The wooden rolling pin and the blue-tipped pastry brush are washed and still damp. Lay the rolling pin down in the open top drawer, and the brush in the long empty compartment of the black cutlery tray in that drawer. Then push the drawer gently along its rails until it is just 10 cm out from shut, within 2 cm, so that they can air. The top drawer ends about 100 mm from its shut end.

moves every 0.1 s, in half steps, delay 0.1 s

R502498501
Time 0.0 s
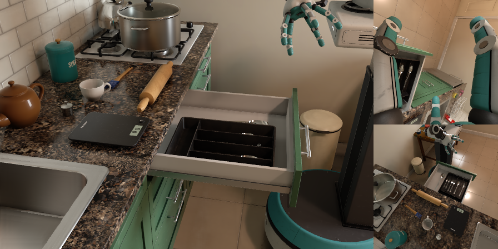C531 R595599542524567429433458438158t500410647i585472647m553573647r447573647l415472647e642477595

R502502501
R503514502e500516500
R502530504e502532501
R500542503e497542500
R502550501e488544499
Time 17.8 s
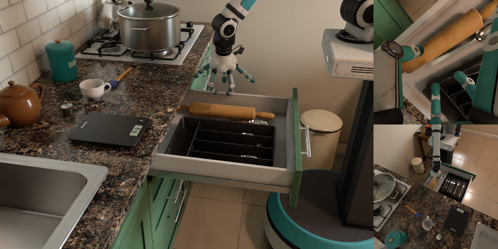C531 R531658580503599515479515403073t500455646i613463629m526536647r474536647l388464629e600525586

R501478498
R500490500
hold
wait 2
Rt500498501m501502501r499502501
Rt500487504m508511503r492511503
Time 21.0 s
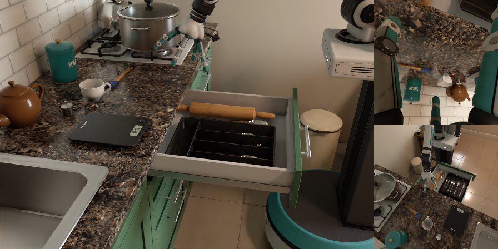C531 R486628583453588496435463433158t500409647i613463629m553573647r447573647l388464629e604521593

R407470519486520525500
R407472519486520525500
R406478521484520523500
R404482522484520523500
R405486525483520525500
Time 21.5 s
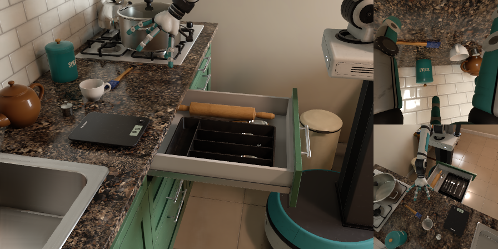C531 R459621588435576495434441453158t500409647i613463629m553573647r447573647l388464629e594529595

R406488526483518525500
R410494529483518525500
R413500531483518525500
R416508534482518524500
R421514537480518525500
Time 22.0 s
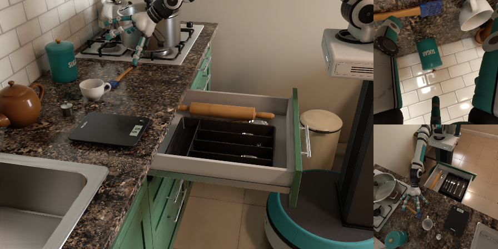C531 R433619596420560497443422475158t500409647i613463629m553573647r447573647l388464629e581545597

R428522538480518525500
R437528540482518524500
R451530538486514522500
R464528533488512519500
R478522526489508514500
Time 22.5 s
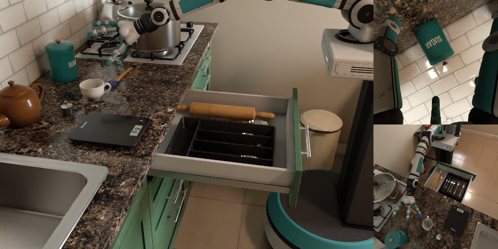C531 R415626606410543502457410496158t500409647i613463629m553573647r447573647l388464629e571569600

R488514516493506509500
R497506510
hold
R505500504
hold
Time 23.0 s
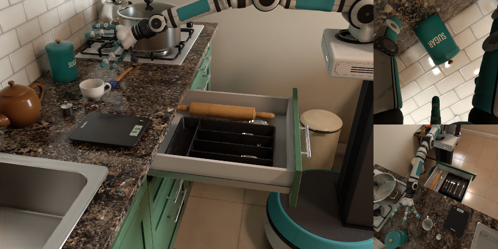C531 R412629609407538504462407501158t500409647i613463629m553573647r447573647l388464629e569579602

hold
R503500502499500502500
R503506502
R503516502
R504522501
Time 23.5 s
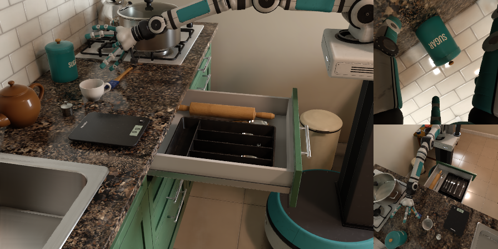C531 R411630609407537504463407502158t500409647i613463629m553573647r447573647l388464629e569580602

R504528501
R503526502
R505522504
R508512503
R512506501500502500500
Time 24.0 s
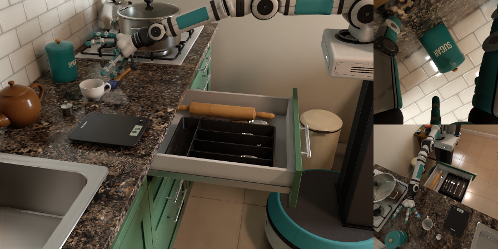C531 R411637609407537504463407502158t500409647i613463629m553573647r447573647l388464629e568586602

R518500499
R526498495500500500500t500499499
R533498490
R543498487499496502500
R549498485t500498499
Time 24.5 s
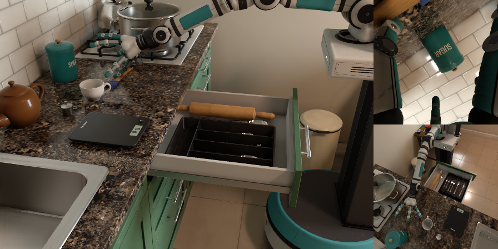C531 R416638607407537504463407502158t500412647i613463629m553573647r447573647l388464629e569577601

R558498484t500497499
R563498480
R567498479t500497499
R569500480
R572500482
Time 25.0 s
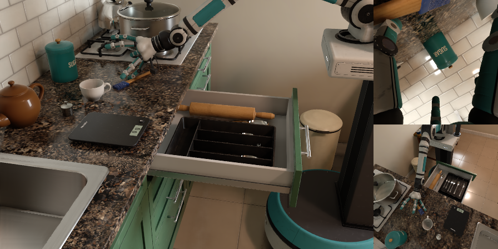C531 R432638601407537503463407501158t500411647i613463629m553573647r447573647l388464629e574558599

R573500481t500497499
R573500478
R570498478
R565498482t500496498
R554496486t500498499
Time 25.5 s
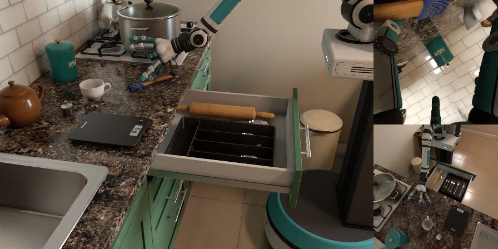C531 R451638595407537503463407501158t500411647i613463629m553573647r447573647l388464629e582544596

R539488489t500499499m499499500r501499500
R524478496498500499500t500501500
R512472501498500496500t500506500m497496499r503496499
R504470505496500492500m497496499r503496499
R501472508494502488500t500505500
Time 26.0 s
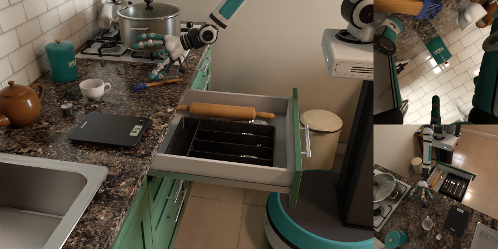C531 R459634594408539503461408502156t500414646i613463629m551569647r450569647l388464629e587537595

R503476510494502485500t500505500m497496500r502497500
R508482509493500480500t500507500m496496500r503496500
R511488509492500478500t500509500m496495500r504495500
R513494510492502478500t500509500m497496500r505493500
R511496511493502480500t500507500m497495500r503496500
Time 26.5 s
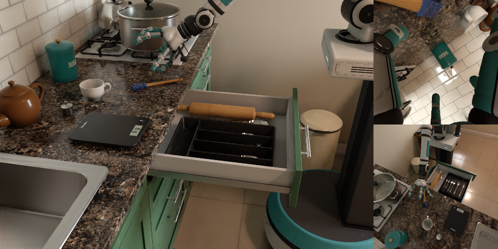C531 R460630595416554501446416509138t500424647i613463629m545563646r454563647l388464629e591532596

R511496511494502478500t500506500m497495500r503496500
R511498511494504478500t500505500m496495500r503495500
R511500509494504478500t500506500m495494500r505493500
R511502509494502478500t500506500m496495500r506491500
R510502510494502478500t500506500m495493500r507491500
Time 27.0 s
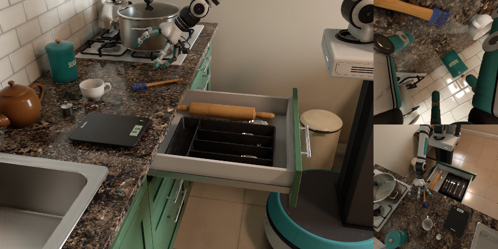C531 R463631598429570500431429515119t500434647i613463629m540555646r460555647l388464629e593530598

R510504510494504478500t500506500r503496500
R511506511494504478500t500505500m495493500r503496500
R511508511494504478500t500506500r504495500
R511508511496506476500t500506500m495494500r506492500
R511510509496506476500t500507500m497495500r503495500
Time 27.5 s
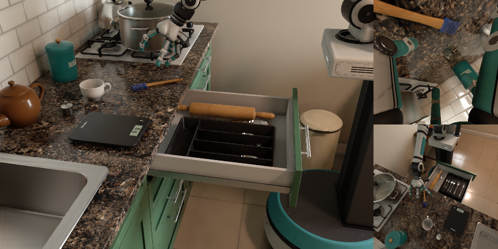C531 R466634600445583498418446521099t500443647i613463629m534547646r466546647l388464629e591532599

R511512509497506478500t500509500m496494500r503496500
R511514509497504478500t500505500m495492500r503495500
R511514509498504476500t500505500m493491499r505493500
R510516510498506476500t500506499m494491495r506491495
R510520510498506476500t500509495m494492493r507491492
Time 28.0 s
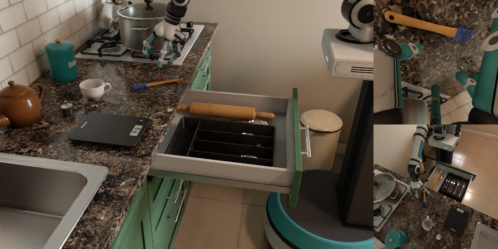C531 R469638602465594498410466526078t500452647i613463629m527537646r472538647l388464629e586539600

R510520510498506476500t500510492m498497497r503496497
R510520510499508479500t500507493m498497495r502497496
R510522510499508479500t500505494m497496494r503496494
R511524509500506477500t500504495r505494491
R511524509502506478500t500504495m497496495r503496494
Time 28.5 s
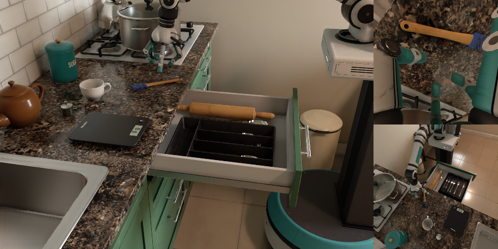C531 R471644604485599499406487533055t500465637i613463629m521528637r479528637l388464629e579550601

R509520507501506483500t500506496m497496497r503497497
R508516506500504487500t500507498r502497499
R508512506500504490500m498497499r503496500
R506506505t500499500m497496500
R503500502501500498500t500499500m498497500
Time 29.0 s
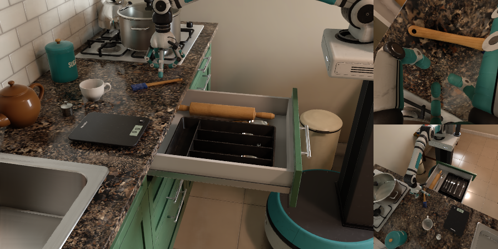C531 R473650606499600500407499537040t500473633i613463629m517524633r484523633l388464629e573561601

hold
Rt500503500
hold
hold
R504500501500504500500
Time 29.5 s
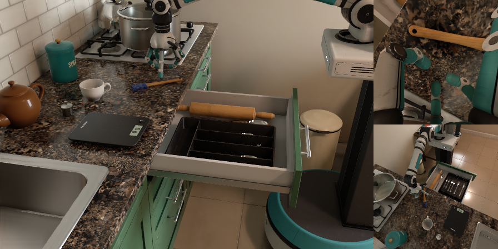C531 R473650606500600500407500536037t500474633i613463629m516521633r485522633l388464629e573562601

R507500498500508500500
R506502495500512500500
R509502492500518500500
R512506491498526499500
R514506488499530502500
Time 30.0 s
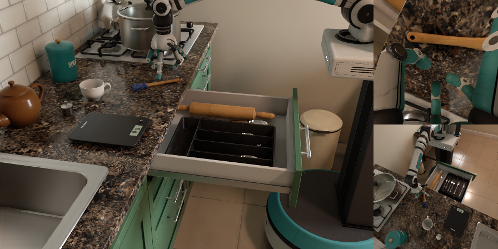C531 R474651604500600500412500547037t500474633i613463629m516521633r485522633l388464629e573562601

R514508488500534500500
R514506485500534500500
R514510485500534500500
R515508487500534500500
R515506487500536500500
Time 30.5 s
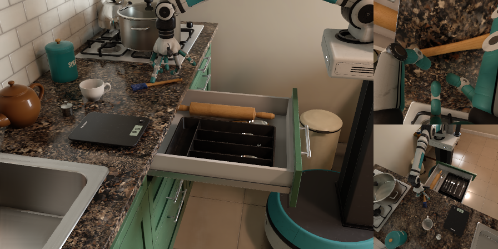C531 R478654600500600500431500572037t500474633i613463629m516521633r485522633l388464629e574558599

R514506488500534500500
R514512488498532499500
R513514490500530500500
R512518491500524500500
R509518492499518502500
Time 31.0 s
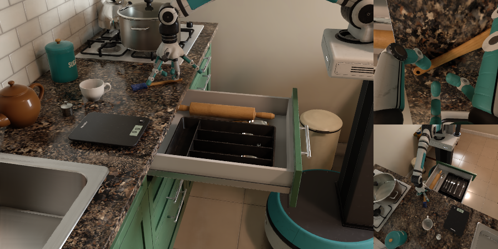C531 R481657597500600500456500590037t500474633i613463629m516521633r485522633l388464629e575556597

R506520495499512502500
R504516498500506500500t500501500m499498500r501498500
R504512501t500504500m497496500r503496500
R503506502t500505500m497496500r503496500
Rm497496500r503496500
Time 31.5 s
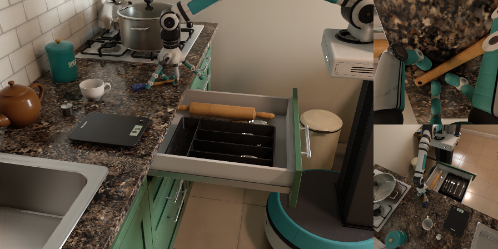C531 R481662596500600500463500593031t500477632i613463629m514519633r486519633l388464629e575557597

Rt500504500m497496500r503496500
Rt500504500m497496500r503496500
Rt500504500m497496500r503496500
Rt500504500m497497500r503496500
Rt500499500m500500501
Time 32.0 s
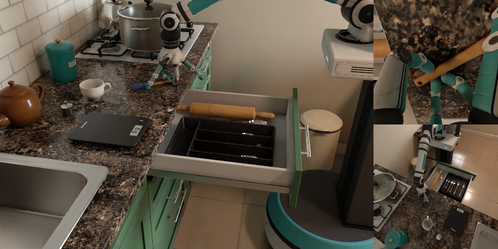C531 R481662596500600500463500593018t500483632i613463629m510513632r490514632l388464629e575557597

Rt500501499i499500501m499499499r500500499l501500501
Rt500503498i496501503m499498498r501499498l503501503
Ri493502506l505501504
Ri494502505r501498499l506502505
Rt500502499i494502505l506502505
R503500502i494502505l506502505
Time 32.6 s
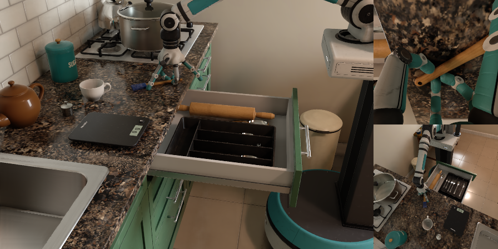C531 R481662596500600500463500593017t500483632i609464633m509513632r491513632l393465633e575558597

R503498502l506502504
R503490502i494502505l506502504
R504482501r501499499l506502504
R510472500500498500500l503501502
R515462497502494501500i499501501m500499499
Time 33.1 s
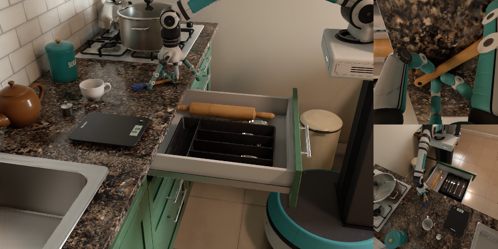C531 R482660596500600500463500593017t500483632i603466637m509513632r491513632l401468640e575556597

R526454490504490501500i501500499
R535452481506486502500
R546450470508480503500t500501499r499499500l499500500
R553452460509476505500i499500501m499498499
R553456448511472506500
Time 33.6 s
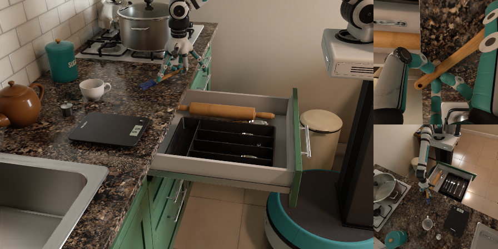C531 R490648590498600505451495587017t500483632i603466637m510513632r491513631l401468640e583543594

R550460438511470506500
R542466429512468504500i502500498r501499500
R533474424512468504500t500501500l500500499
R524484423511468506500t500500501i510497491m500500501r500500501l486495489
R517490422511468506500t500503501m498498501r502498501
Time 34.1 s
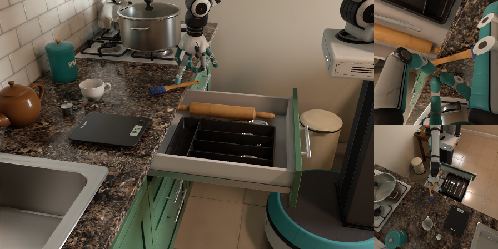C531 R501639572489598514429483568015t500484631i602467639m509512631r491512632l401468640e595530585

R511502423511468506500t500503501m498497501r502497501
R506510424512470507500t500504501m497497501r503496501
R503522431512470507500t500504501m497496500r503496500
R500526444511472506500t500505500m497496500r504496499
R501514473505484504500t500505500m496495500r504495500
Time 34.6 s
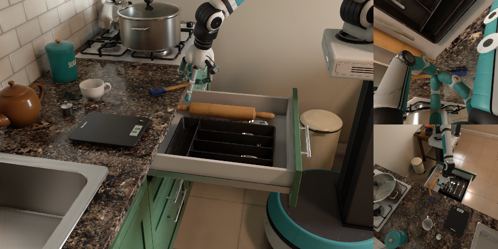C531 R502643552479596520414472542006t500489633i608465633m507508633r493509634l387463629e597530574

Rt500505500m495495502r505495501
Rt500501499m498499498r502499498
R502498504500502500500t500507495i503499497m494495494r506494493l501501501
R499500507498504499500t500504497i497501502m495497496r505497495l507502506
R497500518497508498500t500501499i498501502m496499498r504499498
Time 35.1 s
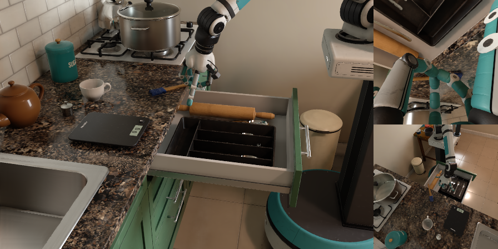C531 R502644550477595521413471539000t500494632i608465634m506505634r494505634l388464630e597531572

R494500531492514497500t500492500i502499498m502506499r499506499l502501502
R491502541491520495500t500483502i504498496m507514499r492514500l496499496
R489504550489526494500t500482501m509515499r491515501l494498495
R487506556488530493500i504499496r493511499
R485506559488530493500m504506500
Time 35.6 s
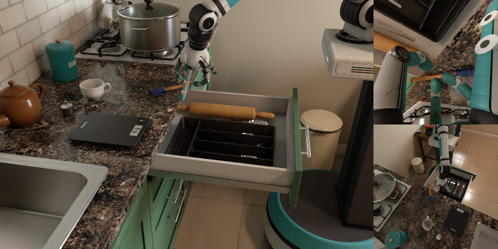C531 R499645560485597517420478556028t500477634i604466636m512517633r487518634l389464630e594533576

R484510561486530492500t500498499
R485510562485532493500
R486512560486532495500
R486514557488530493500
R488514551489526494500
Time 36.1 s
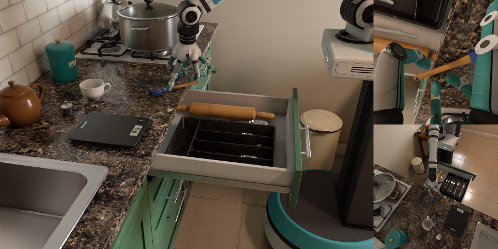C531 R495648575495600507439492578036t500474632i605466636m515521633r485521632l387463629e588538585

R490512545491522495500
R494508534492516497500
R496504522494510498500
R499502512498506499500
hold
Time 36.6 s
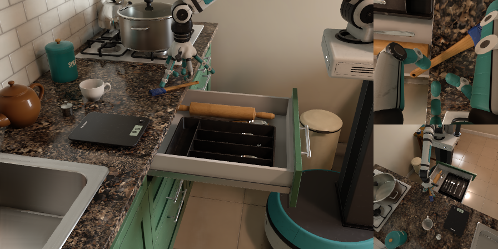C531 R492652584500600500452500588036t500474632i605466636m515521633r485521632l387463629e583542591

R503498502
hold
hold
R502502501
R502508501
R502516501
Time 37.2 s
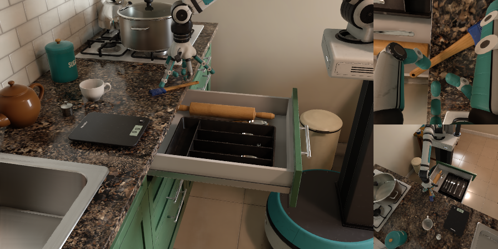C531 R492652585500600500452500588036t500474632i605466636m515521633r485521632l387463629e583543592

R500524500497498500500
R500528500
R499530502
R502526501
R502520501t500502500i508497493m499498500r501499500
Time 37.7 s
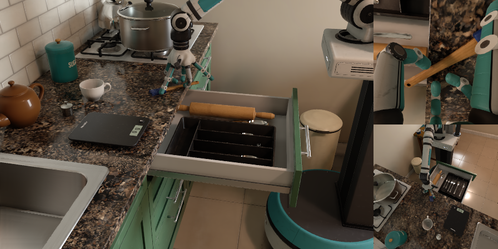C531 R491660584500600499452501588036t500474632i605466636m515521633r485521632l387463629e581546592

R502510501t500505500m497496500r503496500
R502504501t500505500m497496500
Rt500505500m497496500r503496500
Rt500504500m497496500r502496500
Rt500504500m497496500r502496500
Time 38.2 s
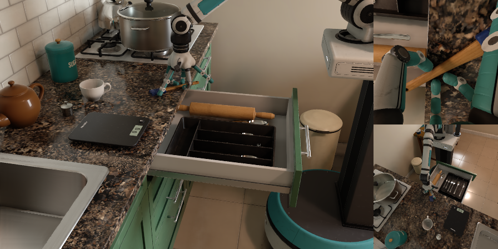C531 R491662584500600499452500588025t500480632i612463630m512516632r488517632l387463629e580548592

R504502501t500504501m497496501r502497501
Rt500504501m498497501r502497501
Rt500499501m501501501r503497501
Rt500501499m500499499r500500499
Rt500503498i499501501m498497498r501499498l502501502
Rt500504497i495502504r501499498l506502505
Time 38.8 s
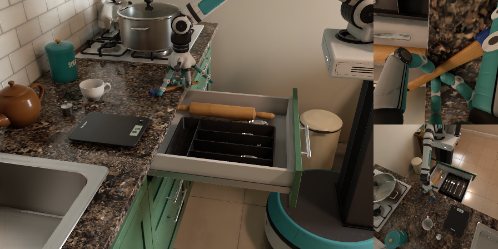C531 R491662584500600499452500588017t500483633i613463629m510513633r491513633l387463629e580548592

Rt500503498i493502506
Ri494502505r501498499l506502505
R503500502i494502505l506502505
R503498502i494502505l506502505
R504492501i494502505l506502504
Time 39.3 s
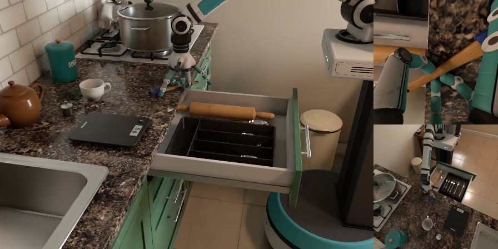C531 R491662584500600499452501588016t500484632i607465634m509512632r490513632l394466635e580548592

R506482502i494502505l506502504
R511472499503498500500
R516466495503494502500i499500501m499497498l505502503
R529462485505488504500
R538460477506484502500
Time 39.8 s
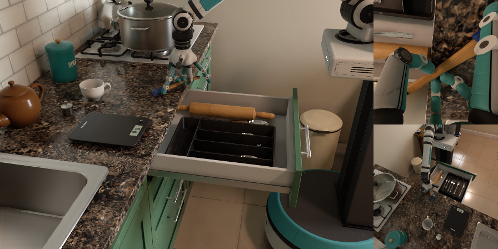C531 R493657584499600500450499587016t500484632i602467639m509513633r490513632l402468641e582544591

R547462463509480505500l503501501
R548468451511476506500
R543474437512470507500
R531478430512468507500
R520484425512470507500
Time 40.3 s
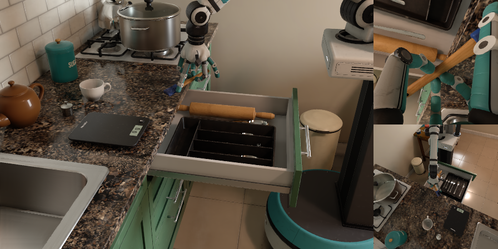C531 R504649573493599508433489574016t500484632i601467639m509513633r491513632l407470643e593532585

R507490422512470507500
R498496420512470507500
R490504421512470507500
R486512426511468509500
R485520435511468509500
